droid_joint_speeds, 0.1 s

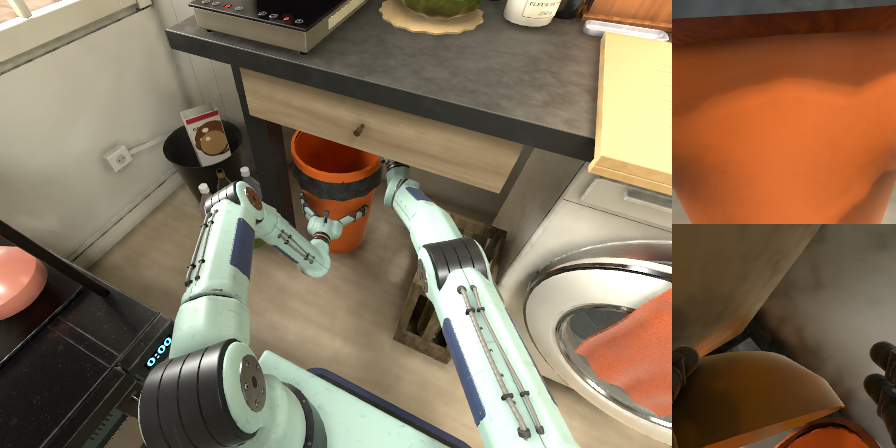R joints -33 99 -24 34 23 -52 150, 908 294 600, 85 47 23, 47 -51 -71, 145, tips 0 -85 177, 15 83 178, -15 83 178. L joints 38 85 12 83 132 88 -142, 780 415 280, 96 25 -11, 25 -97 0, 152, tips 0 111 164, 15 -111 164, -15 -108 167. Torso joints 106. Camera 38 34 1187, 56 28 -78, 45 -89 0

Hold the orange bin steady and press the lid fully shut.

[-0.24, -0.29, -0.21, 0.88, 0.09, -0.38, 0.20, 0.05, 0.000, 0.000, 0.000, 0.000, 0.000, 0.000, 0.000, 0.000, 0.000, -0.01, 0.00, -0.02, -0.01, 0.01, 0.01, 0.01, 0.00, 0.000, 0.000, 0.000, 0.000, 0.004, 0.010, 0.000, -0.009, -0.002, 0.003]
